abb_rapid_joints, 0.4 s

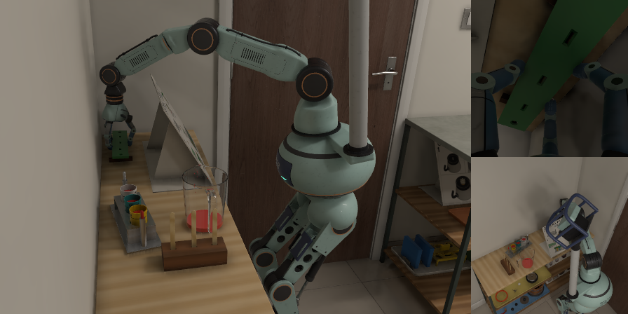R joints 21 58 55 4 58 -23, 608 -236 39, 2 0 -100, 100 0 2, 65, tips 0 -43 150, 33 22 147, -34 21 147. Torso joints 269. Base. Camera 576 1390 697, -22 -89 -41, -97 23 3
MoveAbsJ [20.6,57.8,55.0,3.9,58.3,-22.6], vmax, fine, tool0;
g_MoveTo 65.4;
Set_thumb [0.0,-42.7,149.6];
Set_index [33.0,21.7,146.7];
Set_middle [-33.7,21.4,146.7];
Set_torso [268.7];
Set_base [0.0,0.0,0.0];

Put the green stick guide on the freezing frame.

MoveAbsJ [16.2,48.1,63.1,3.2,59.6,-19.2], vmax, fine, tool0;
g_MoveTo 50.5;
Set_thumb [0.0,-23.0,145.7];
Set_index [25.7,7.6,143.8];
Set_middle [-26.5,7.8,143.8];
Set_base [-0.1,-0.2,0.0];
